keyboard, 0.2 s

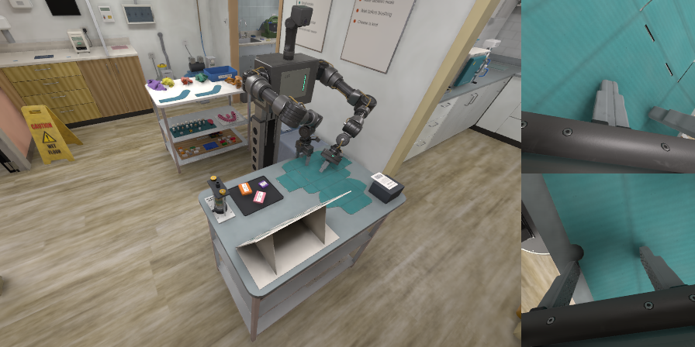R 293 822 1072, 2 100 -3, 54 -4 -84, 80. L 395 821 981, -47 83 -31, -87 -35 36, 0. Base. Camera 1659, 3 66 75, 100 -4 0

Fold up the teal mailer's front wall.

R> d3 f1 s5
